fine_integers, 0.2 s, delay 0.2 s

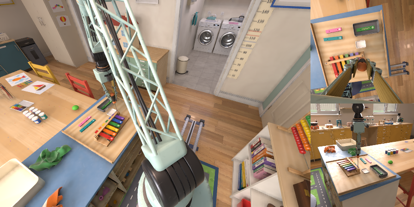R 656 -385 1007, 0 0 -100, -32 -95 0, 31. Camera 17 136 1648, 32 -65 -69, -90 -44 0
65583,-38518,100680,-30957,5075,35,3081

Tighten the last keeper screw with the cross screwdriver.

65546,-38468,101131,-31361,-950,26,17
